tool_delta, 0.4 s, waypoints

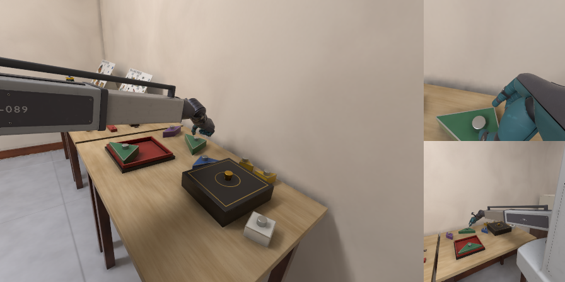R -20 357 915, -31 82 48, 83 -1 55, 23, tips 15 18 122, 15 77 123, 6 36 86, -9 31 78, -19 32 70. Base. Camera 448, 4 40 92, 99 -11 0

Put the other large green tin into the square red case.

R506501532500500500500t500500500i500500500m500500500r500500499l500500500 B500500500
